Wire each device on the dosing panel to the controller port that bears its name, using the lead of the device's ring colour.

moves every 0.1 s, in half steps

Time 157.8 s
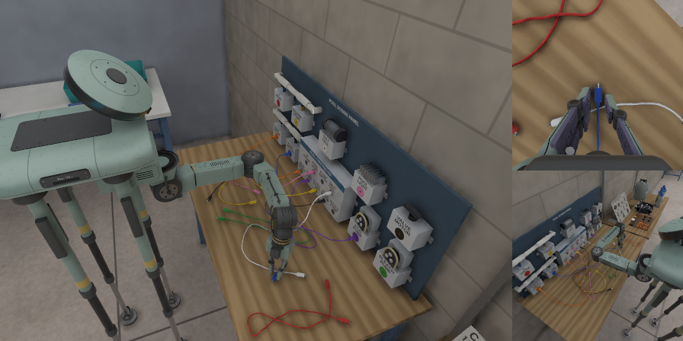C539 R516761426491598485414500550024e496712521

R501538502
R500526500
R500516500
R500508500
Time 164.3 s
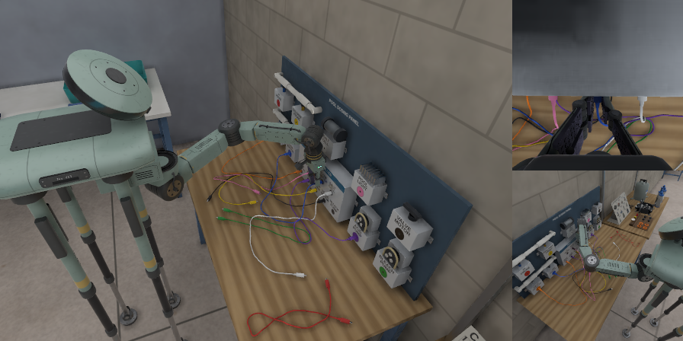C539 R564735519518598507535500406013e473693552

R523500507
hold
hold
hold
R507500502e492494506
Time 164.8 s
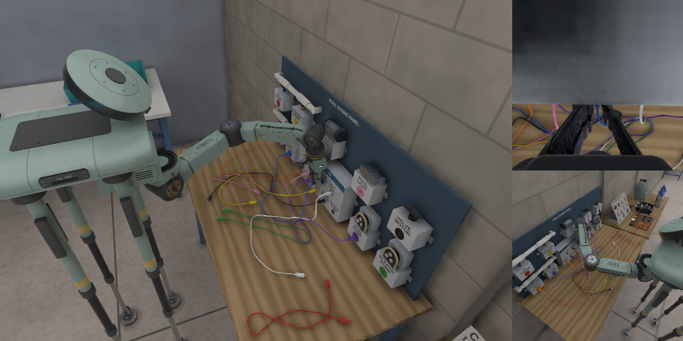C539 R565734519517598507535500406013e474693551

R499500498e486494511
hold
R499500498
hold
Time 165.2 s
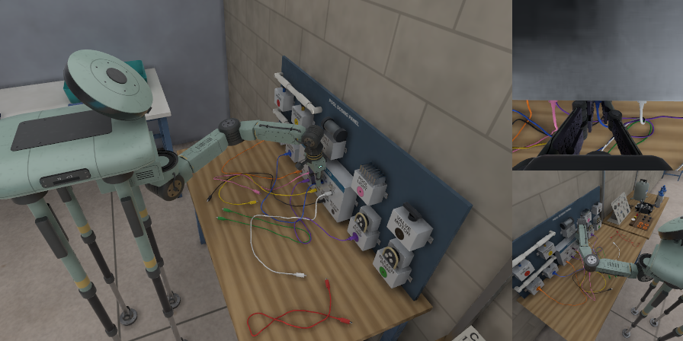C539 R565735519519598507535500406013e473692553

hold
R499500498500500500517
hold
hold
R500500500
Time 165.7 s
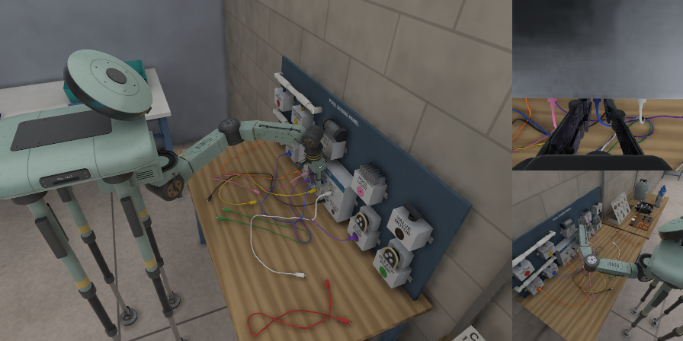C539 R564735519519598507535500406025e473692552

hold
hold
R490490500
R472472497
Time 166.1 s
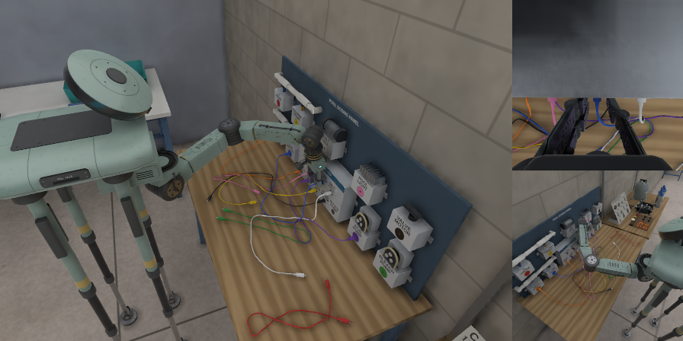C539 R564734519519598507535500406030e472692553

R440462502
R406466514500496500500e432484550
R382478528500480500500e410486560
R378490539498458501500e406488555
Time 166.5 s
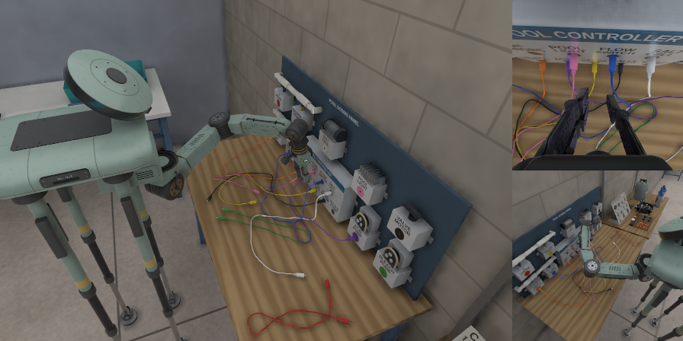C539 R546727522520598509540500409030e459689562

R377500548498440501500e405490548
R381502553498430501500e399472537
R379506557498426504500e392456528
R381508560498426504500e391460521
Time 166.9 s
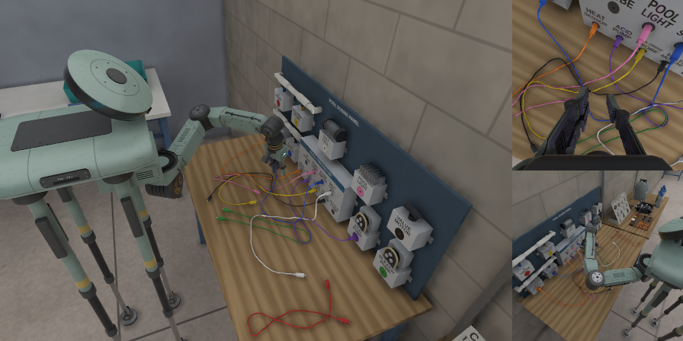C539 R524727531516598515573499432030e438684570

R384510563498428504500e393482520
R382512564497430503500e389494515
R386512566497430503500e387498509
R386512566498432501500e385498500
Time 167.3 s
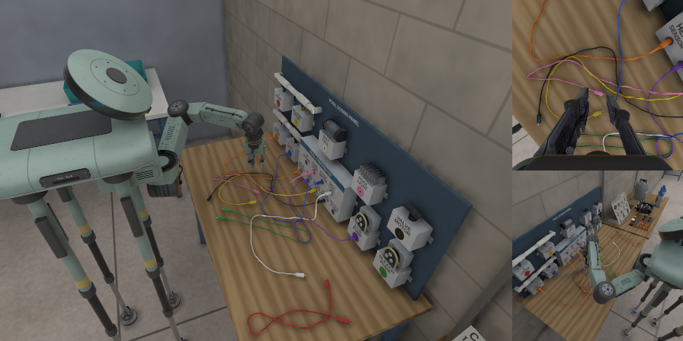C539 R497730545505598519598499482030e414681574

R386512569500432503500e383502494
R386514572498432501500e385504485
R390516571498432501500e390506478
R388516572498432501500e388502469
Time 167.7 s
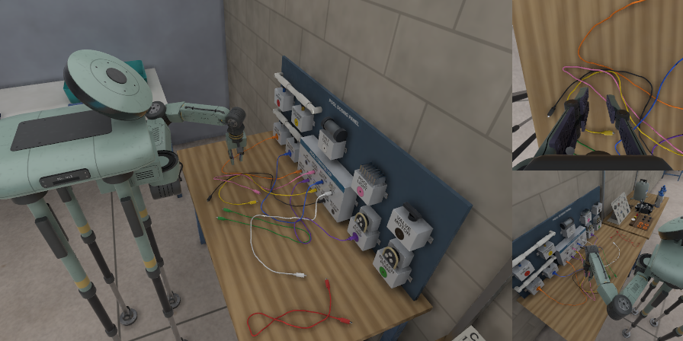C539 R473733560495598518595499530030e389682571

R390516571498434501500e396476453
R393516571498434501500e403472447
R391516572498430501500e413486449
R396516571500430500500
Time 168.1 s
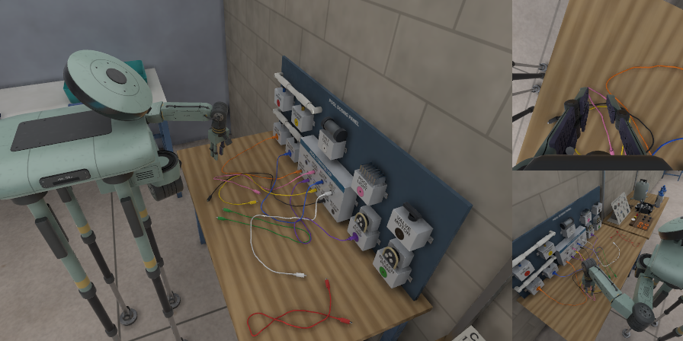C539 R450736575488599512569500572030e368679561

R397518573500430500500
R401520572500432500500
R418518561501444502500e459508471
R441514542501466502500e477502480
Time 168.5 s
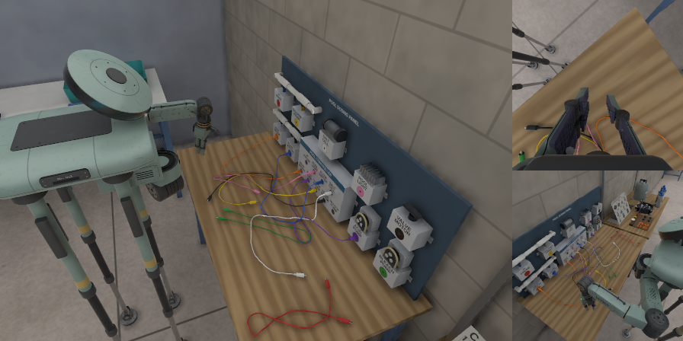C539 R430740589484599504528500596030e356682553

R468508524501484502500e490500490
R488504510e493500495
hold
hold
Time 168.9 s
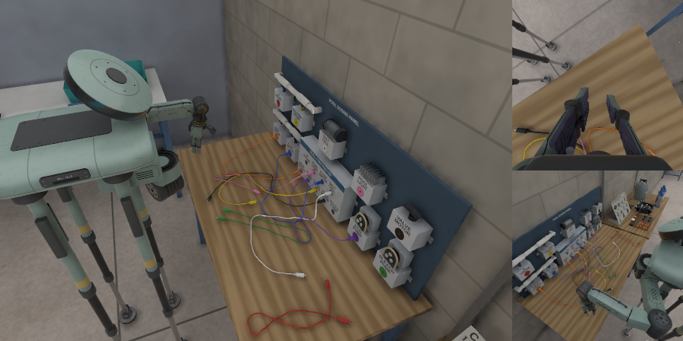C539 R426741592483599504521500598030e354682552

hold
hold
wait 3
B500499500
B500496500
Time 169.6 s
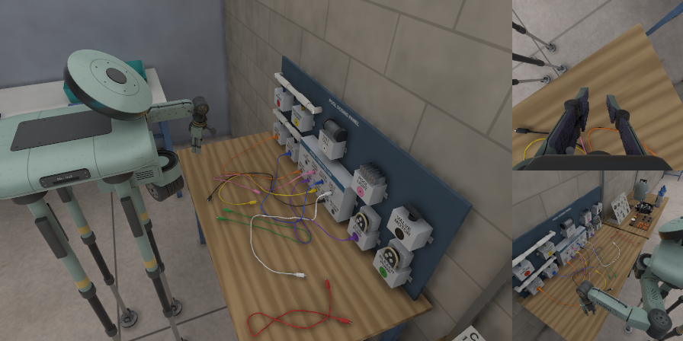C539 R426741592483599504522500598030e354682552

B500492500
R502498499 B500488500
B500483500
B500479500
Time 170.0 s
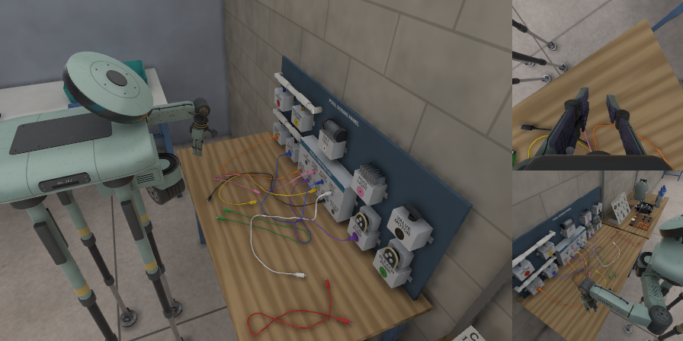C539 R428741588483599504522500598030e356682547

R500500500 B500475499
B500472499
B500468500
B500465500
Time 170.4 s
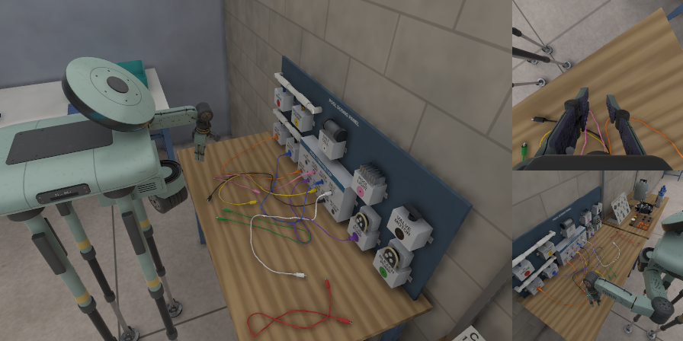C539 R433741575483598504522500598030e360682536

B500463500
B500461499
B500458499
B500457499
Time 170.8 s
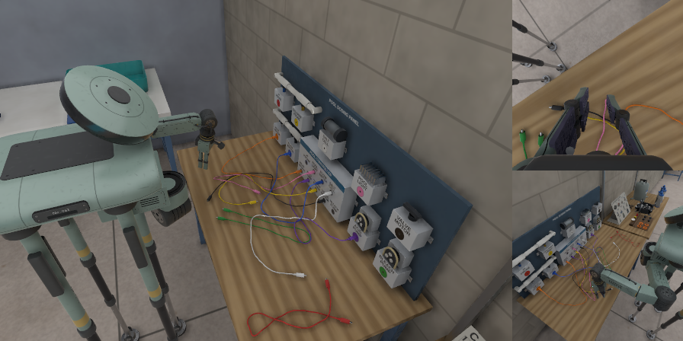C539 R439741559483599504522500598030e366682521

B500455500
B500455500
B500455500
B500454499
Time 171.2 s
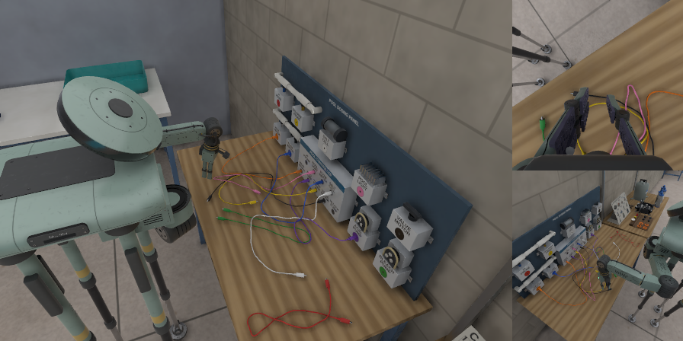C539 R446741541483598504522500598030e373682503

B500455499
B500456499
B500458500
B500459500
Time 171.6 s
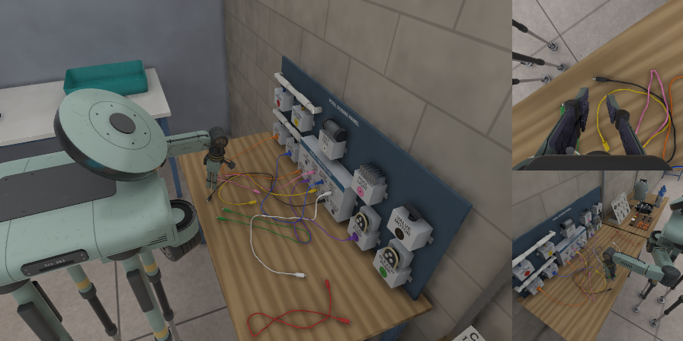C539 R452741524483598504522500597030e379682486

B499461500
B499464499
B500466499
B500469500
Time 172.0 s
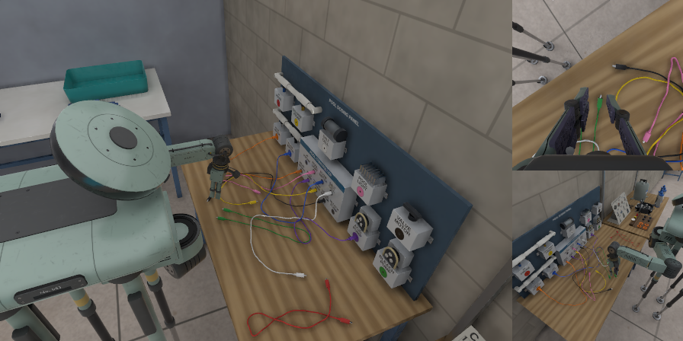C539 R457741509483598504522500597030e385682471

B500472500
B500477500
B500480500
B500485500
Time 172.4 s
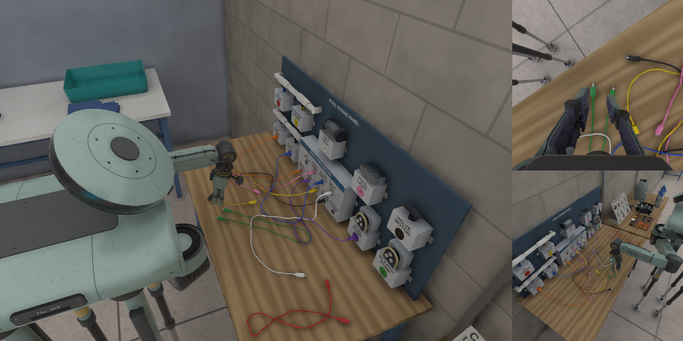C539 R461741500483598504522500597030e388682461

B500489499
B500493500
hold
hold
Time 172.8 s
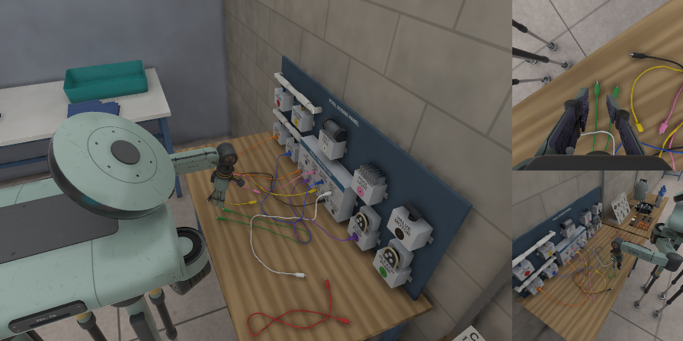C539 R462741498483598504522500597030e390682458

hold
R500512500
R499526498
R499542498
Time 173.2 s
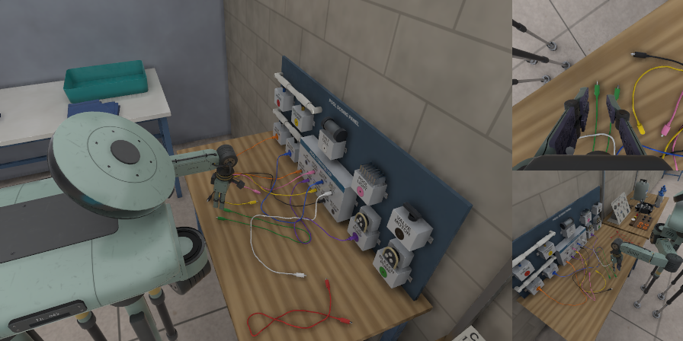C539 R461744498483598504522500597030e389684459

R499550498
R500542497500502500500
R499524498
R500510500
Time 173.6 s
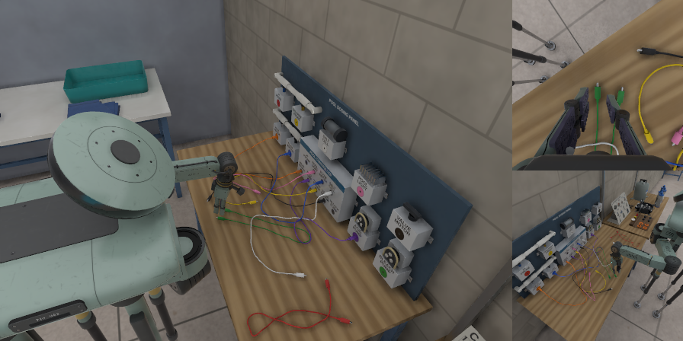C539 R461752498483598504523500597030e389688459

R500504500
hold
hold
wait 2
R506514498
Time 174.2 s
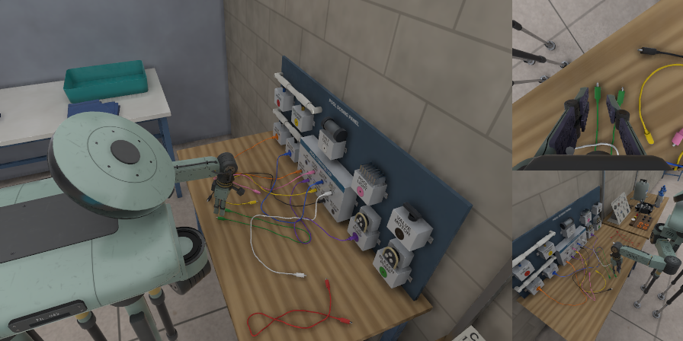C539 R461752498483598504523500597030e389688460

R513530497e512508511
R515544496500502500500e509512511
R509548498
R504546499
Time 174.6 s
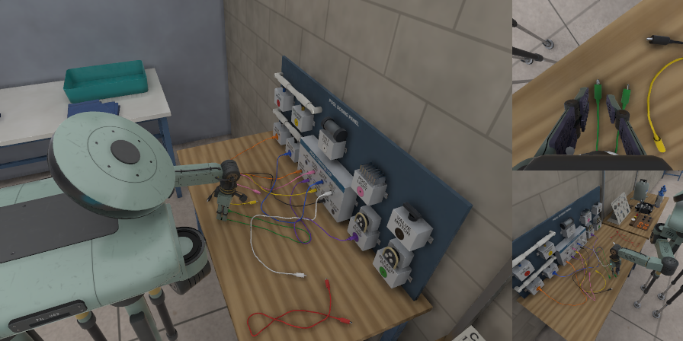C539 R464761497483598504524500597030e390691462

R503538500
R500524500
R500514500500500500470
hold
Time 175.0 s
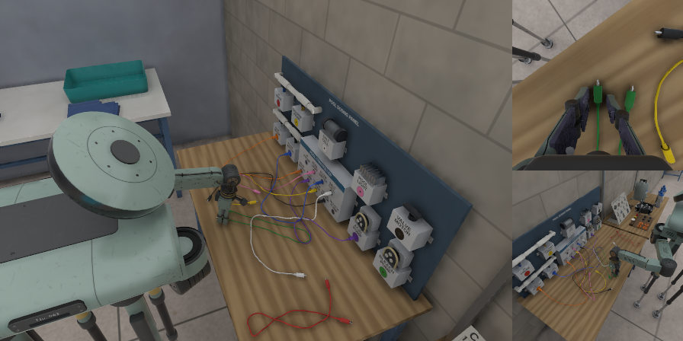C539 R464766497483598504524500597027e390694462

R500504500
hold
hold
hold
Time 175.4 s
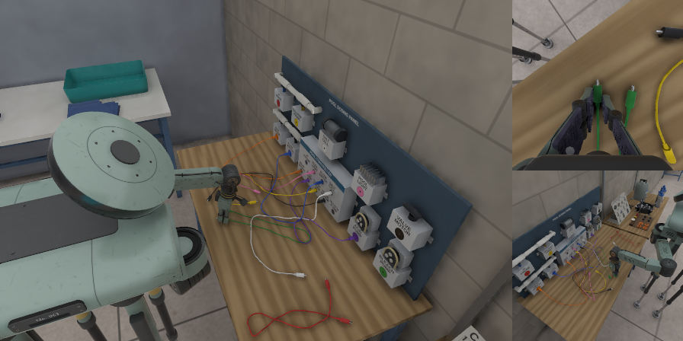C539 R464766497483598504524500597013e390694462

hold
hold
hold
hold
R500498503
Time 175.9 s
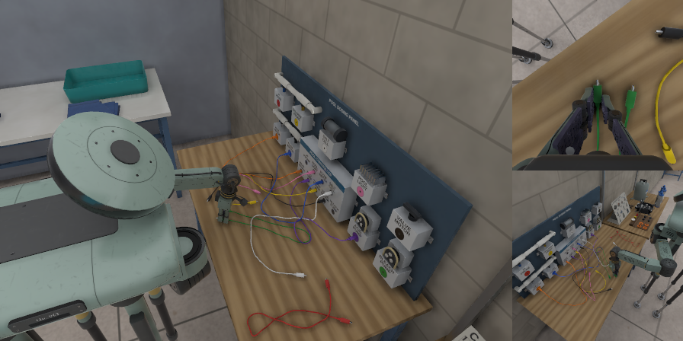C539 R464766497483598504524500597013e390694462

R501482502
R503462497500504500500
R511440488500520500500
R525430480500538500500e507462497
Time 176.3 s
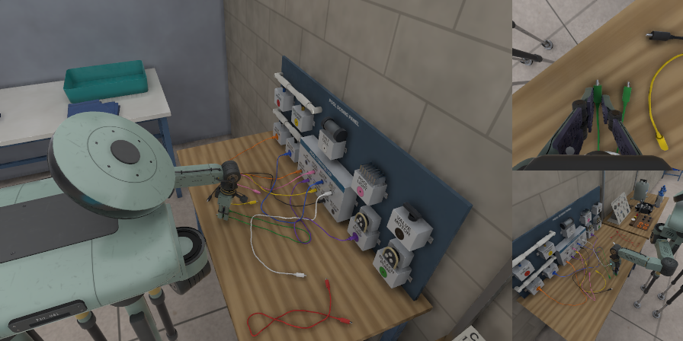C539 R465759496484599505529500596013e390692462

R541438467501560502500e515466503
R553456457500574503500e522478511
R565470447498580501500e528492519
R576478439500578500500e537492524
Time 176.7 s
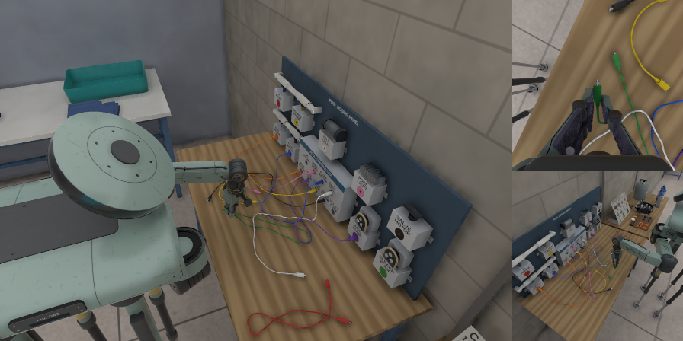C539 R474749489486598512566500575013e395686464

R584482429500576500500
R592484423500576500500
R593490425499572498500
R595492424499568498500e580498538
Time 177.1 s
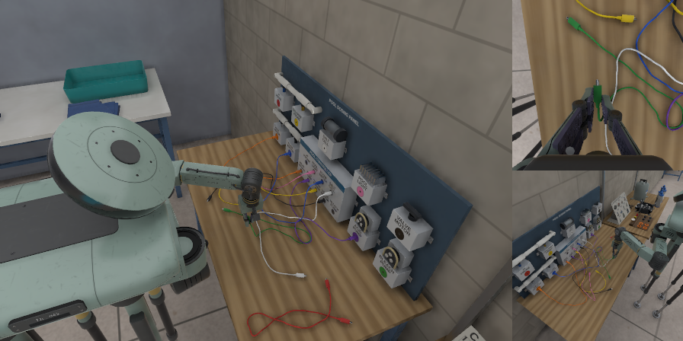C539 R494745472495598519597500522013e407686471

R592494423500564500500e586494536
R592494423500562500500e593494533
R592496423499560498500e599500528
R594496422499560498500e606500523
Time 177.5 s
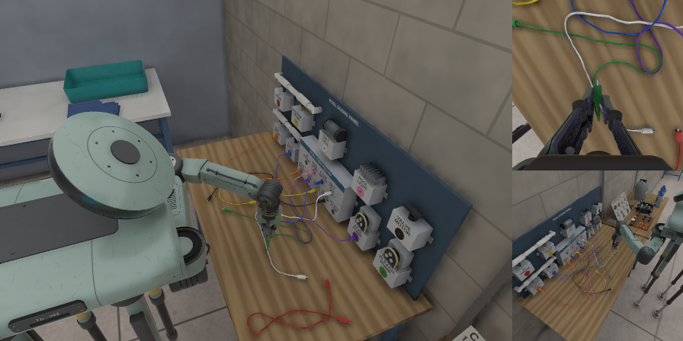C539 R514744456504598519597501477013e427684478

R594498422500558497500e608502516
R592498423502556499500e610502509
R594498422500556497500e614506501
R595498421499554498500e611504495
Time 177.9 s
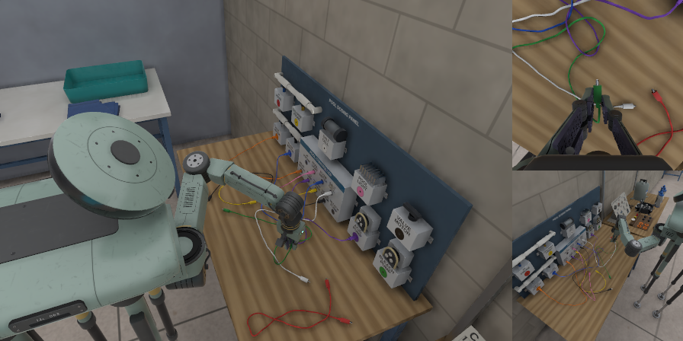C539 R533743440512598516580501440013e451684480

R594500422499552498500e611508488
R594500422500552497500e609506479
R592500423500546497500e604506473
R592500423500540497500e603506466
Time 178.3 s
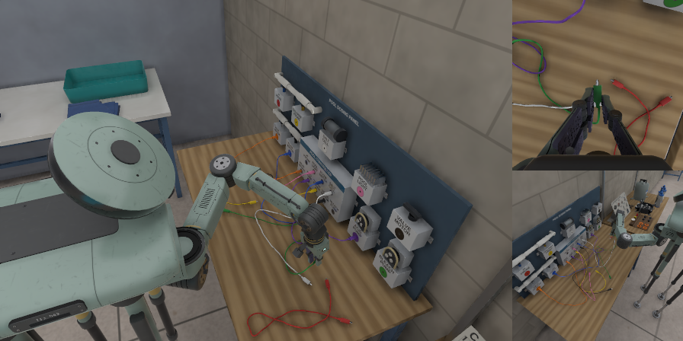C539 R550743426516598511556500417013e474685476

R591500424499532498500e601506460
R584500429499524498500
R564500449500514497500
R542500466500508497500
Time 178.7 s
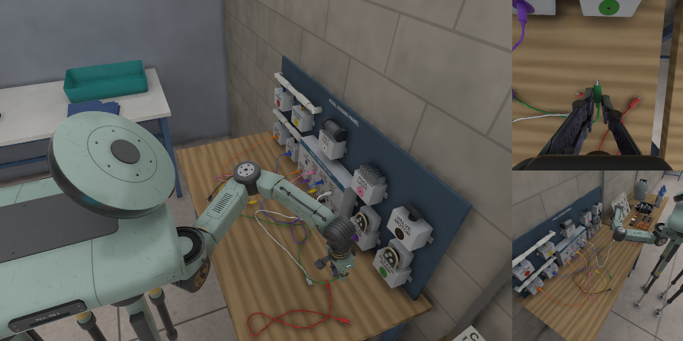C539 R570743409519598508536500407013e494686468

R519500485
R505500496
hold
hold
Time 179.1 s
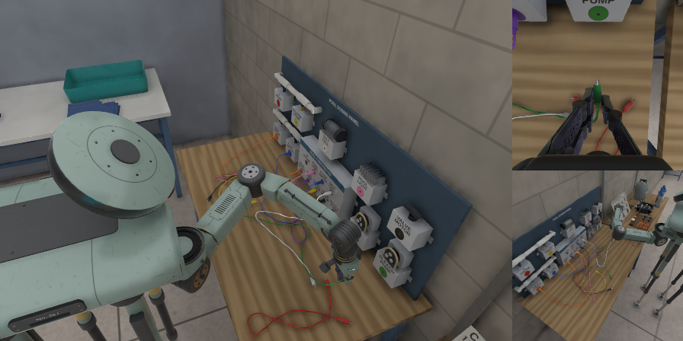C539 R572743407520598507535500406013e496687466

hold
B500499500
B502496500
B505493500
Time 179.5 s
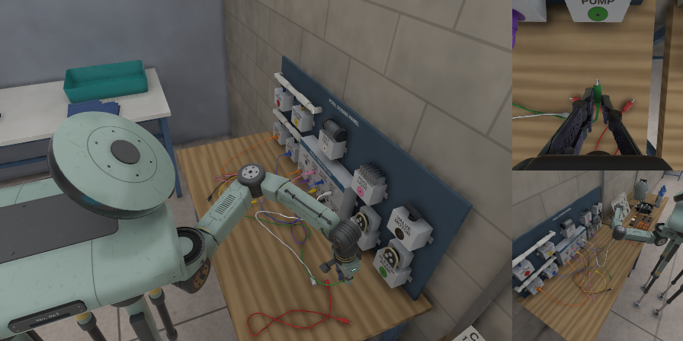C539 R573743407520598507535500406013e496687466

B505493500
hold
hold
hold
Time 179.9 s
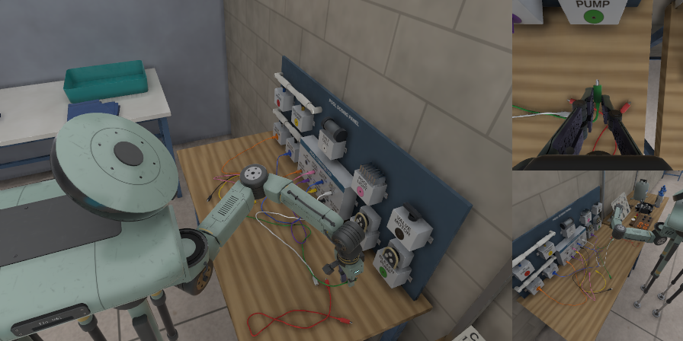C539 R574743406520598507535500406013e498687464

hold
hold
hold
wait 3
R512504508
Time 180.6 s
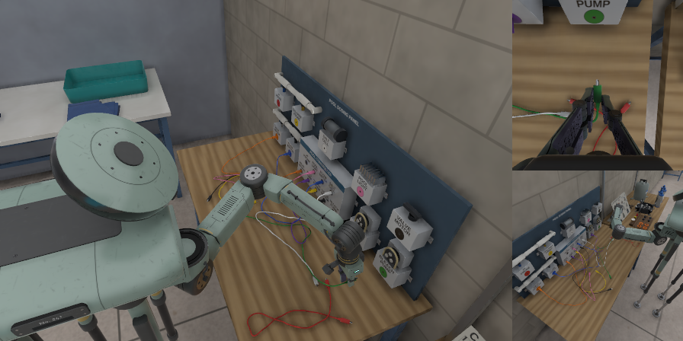C539 R574743406520598507535500406013e498687465

R527512517
R551526528
R569536534
R573538534e533524481
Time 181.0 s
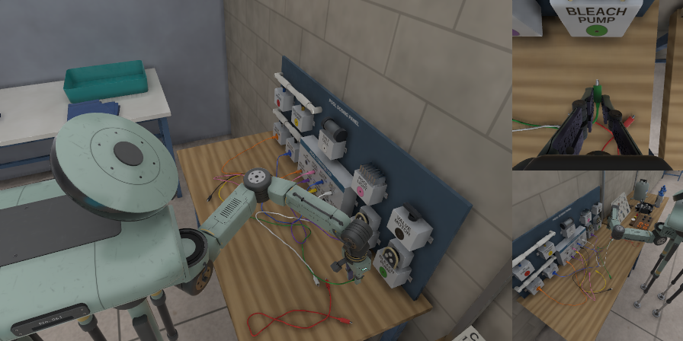C539 R582747410519598507535500406013e502691463

R564534528e531518481
R545524518e520512487
R529516510
R514506504
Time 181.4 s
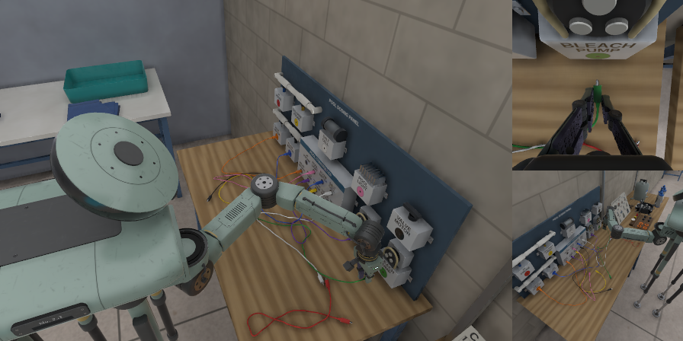C539 R594753415519598507535500406013e506694460

hold
hold
hold
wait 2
R498500501
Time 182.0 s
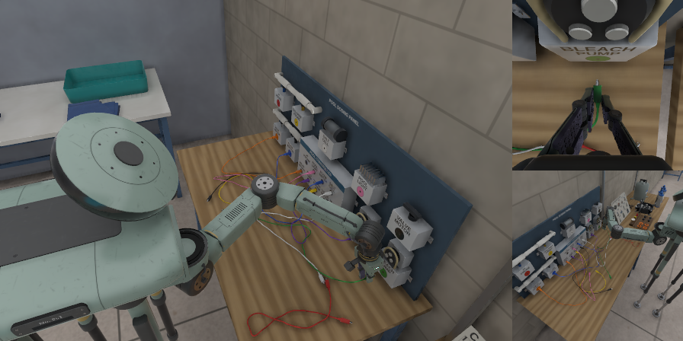C539 R595754415520598507535500406013e507694460

hold
hold
hold
hold
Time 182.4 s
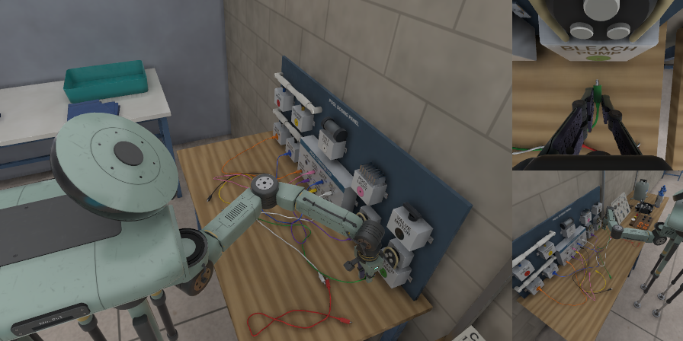C539 R594754415520598507535500406013e506694460

hold
R519502505
R536504510
R537506511
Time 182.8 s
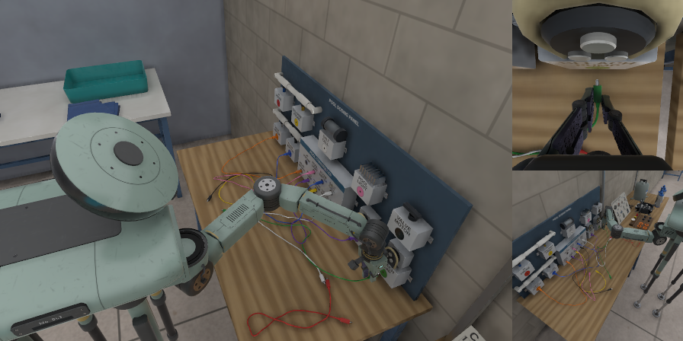C539 R599754417519598507535500406013e509695458

R529502510
R519500508
R517498505
R515500506
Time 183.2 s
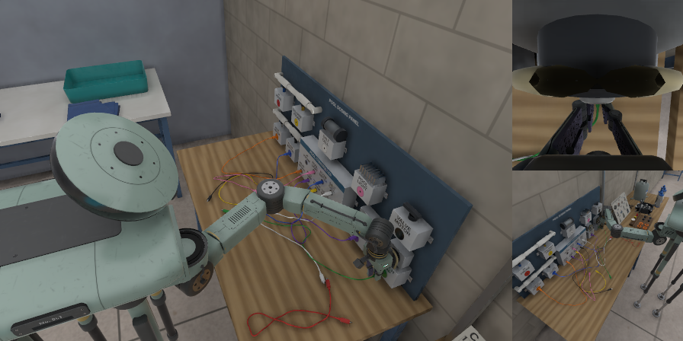C539 R603754418519598507535500406013e511696456

R518500506
R521500506
R523500507e510494490
R519500508
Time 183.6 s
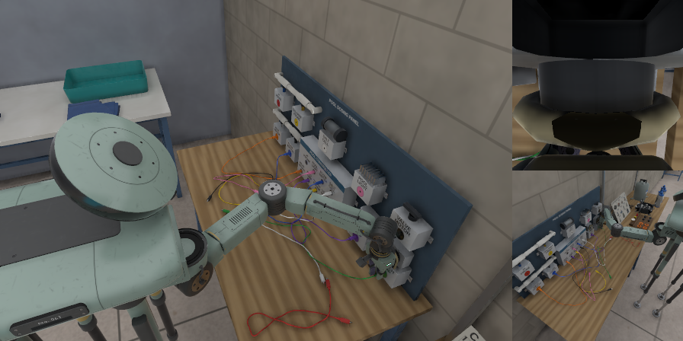C539 R605754419517598507535500406013e513696454

hold
hold
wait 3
R507500502
R499500498
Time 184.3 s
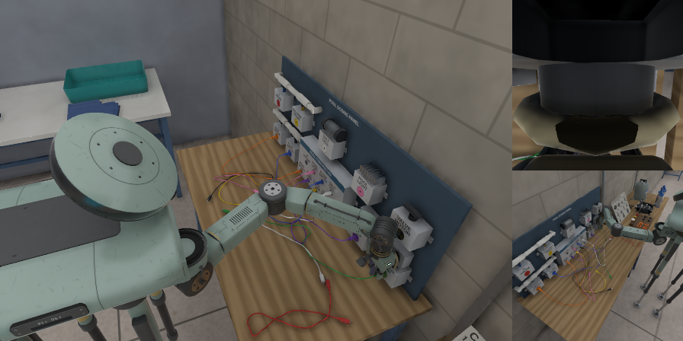C539 R605754419517598507535500406013e513696454

R496500498
hold
R499500498
hold
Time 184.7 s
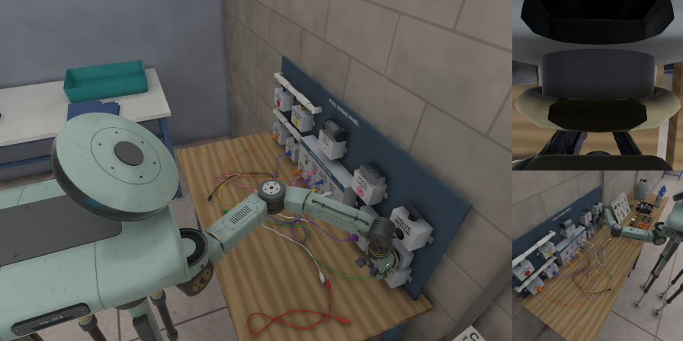C539 R605754419520598507535500406013e512696455

R499500498500500500517
hold
hold
hold
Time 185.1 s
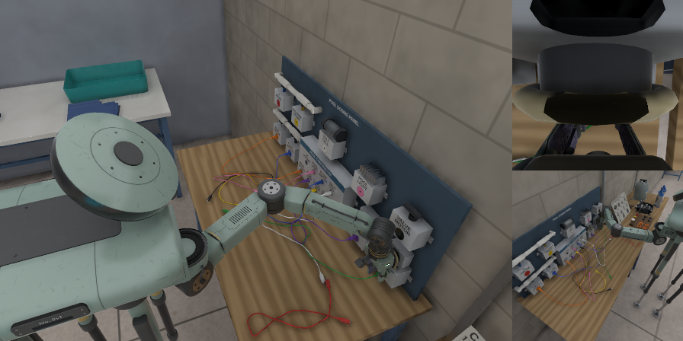C539 R604754418520598507535500406030e512696455

hold
hold
R497498500
R486484498
R466468499
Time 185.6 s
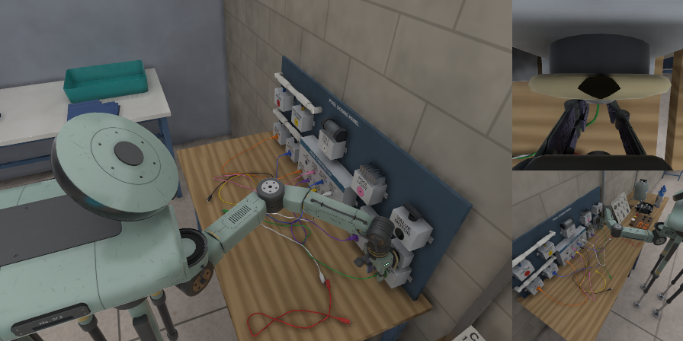C539 R602752418520598507535500406030e511695456

R431460510e447470540
R399462525501494502500
R385472542500478503500
R379480554498460501500e401478556
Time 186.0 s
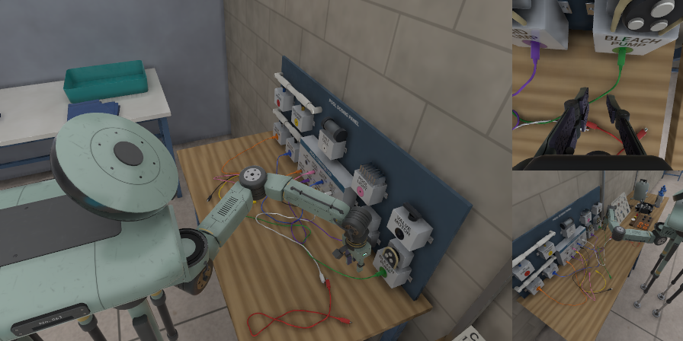C539 R582745424519598509544500410030e497690466

R381488563498444501500e400474547
R383490566500436503500e400474539
R386494569498434504500e403482532
R387496573498432504500e399486527
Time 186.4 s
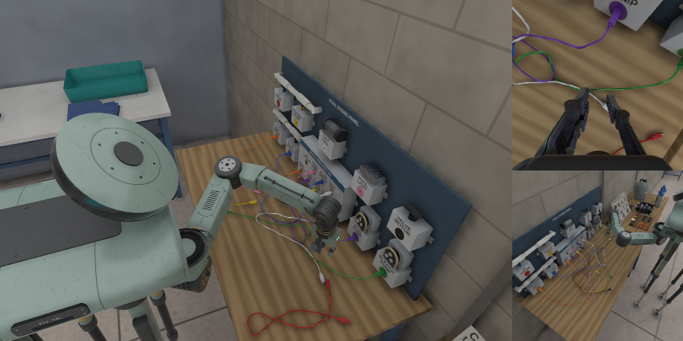C539 R558743438513598516579499438030e476685475

R388498575498434501500e394488521
R391498575498438501500e390486514
R391500578498438501500
R393500578500438503500
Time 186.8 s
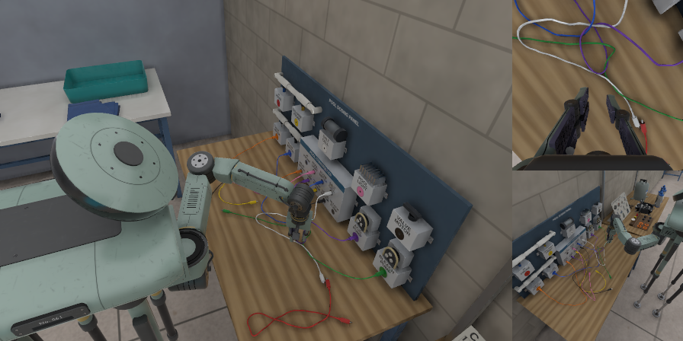C539 R535743453505598519598499479030e452683478

R395502580500440503500
R395502580498440501500e392498487
R394502582498440501500e391496480
R396504581498442501500e402496474
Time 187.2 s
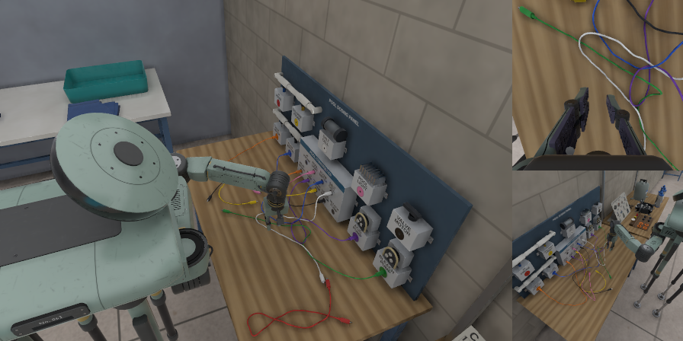C539 R513743470497598518598499522030e429683476

R397506583498442501500e409500470
R397506583498440501500
R397508586500438500500
R402508582501440502500e434506469
